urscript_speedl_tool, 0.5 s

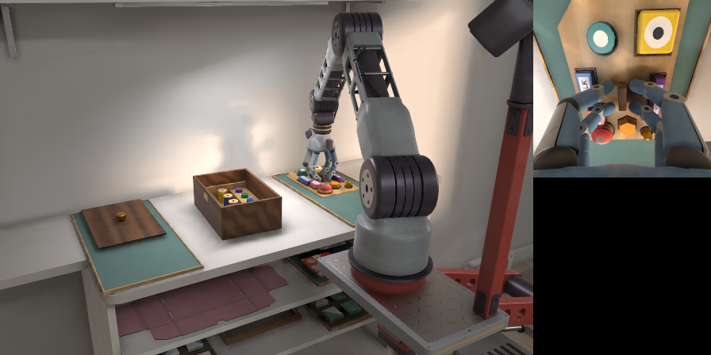R 181 570 1541, 0 100 0, 88 0 48, 21, tips 18 -19 146, 18 18 146, -18 17 146, -18 -18 146. Base. Camera 601, 0 35 94, 100 0 0

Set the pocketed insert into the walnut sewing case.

speedl(in_tool([0.000, 0.000, 0.000, 0.00, 0.00, 0.00]), a=5)
rq_move(223)
set_thumb([0.000, 0.011, 0.000])
set_index([0.000, -0.008, -0.001])
set_middle([0.000, -0.010, 0.000])
set_ring([0.000, 0.013, 0.000])
set_base([0.000, 0.000, 0.000])
